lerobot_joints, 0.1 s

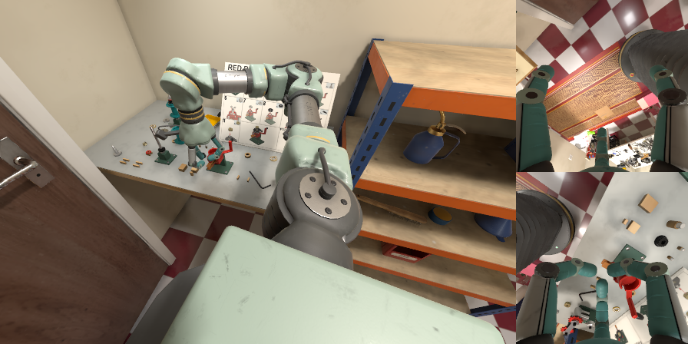R joints 102 80 -93 120 -125 118 -96, 365 -429 98, 0 0 -100, 11 -99 0, 18, tips 0 -17 132, 14 8 133, -15 9 133. L joints -9 118 28 122 -92 107 -83, 326 355 243, 0 0 -100, 0 -100 0, 142, tips 0 82 147, 71 -41 147, -71 -41 147. Torso joints 316. Base. Head -68 46. Camera 53 -90 502, 26 -64 -73, -93 -37 0
{"right_j1.pos": 101.5, "right_j2.pos": 79.9, "right_j3.pos": -93.4, "right_j4.pos": 119.8, "right_j5.pos": -124.8, "right_j6.pos": 118.3, "right_j7.pos": -96.3, "right_grip.pos": 12, "right_thumb_x.pos": 0.0, "right_thumb_y.pos": -16.7, "right_thumb_z.pos": 132.2, "right_index_x.pos": 14.5, "right_index_y.pos": 8.3, "right_index_z.pos": 132.6, "right_middle_x.pos": -14.7, "right_middle_y.pos": 8.7, "right_middle_z.pos": 132.7, "left_j1.pos": -9.5, "left_j2.pos": 117.7, "left_j3.pos": 27.9, "left_j4.pos": 122.4, "left_j5.pos": -91.9, "left_j6.pos": 106.8, "left_j7.pos": -82.8, "left_grip.pos": 100, "left_thumb_x.pos": 0.0, "left_thumb_y.pos": 82.0, "left_thumb_z.pos": 146.6, "left_index_x.pos": 71.1, "left_index_y.pos": -41.1, "left_index_z.pos": 146.5, "left_middle_x.pos": -71.1, "left_middle_y.pos": -41.0, "left_middle_z.pos": 146.5, "t1.pos": 315.7, "forward.pos": 0.0, "left.pos": 0.0, "turn_left.pos": 0.0, "pan.pos": -68.3, "tilt.pos": 45.9}

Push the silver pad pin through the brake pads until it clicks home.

{"right_j1.pos": 98.0, "right_j2.pos": 80.6, "right_j3.pos": -94.3, "right_j4.pos": 120.3, "right_j5.pos": -125.3, "right_j6.pos": 113.4, "right_j7.pos": -93.5, "right_grip.pos": 12, "right_thumb_x.pos": 0.0, "right_thumb_y.pos": -16.2, "right_thumb_z.pos": 132.2, "right_index_x.pos": 13.9, "right_index_y.pos": 8.1, "right_index_z.pos": 132.6, "right_middle_x.pos": -14.4, "right_middle_y.pos": 8.7, "right_middle_z.pos": 132.5, "left_j1.pos": -9.5, "left_j2.pos": 117.7, "left_j3.pos": 27.9, "left_j4.pos": 122.4, "left_j5.pos": -91.9, "left_j6.pos": 106.8, "left_j7.pos": -82.8, "left_grip.pos": 100, "left_thumb_x.pos": 0.0, "left_thumb_y.pos": 82.0, "left_thumb_z.pos": 146.6, "left_index_x.pos": 71.1, "left_index_y.pos": -41.1, "left_index_z.pos": 146.5, "left_middle_x.pos": -71.1, "left_middle_y.pos": -41.0, "left_middle_z.pos": 146.5, "t1.pos": 315.7, "forward.pos": 0.0, "left.pos": 0.0, "turn_left.pos": 0.0, "pan.pos": -68.2, "tilt.pos": 45.9}
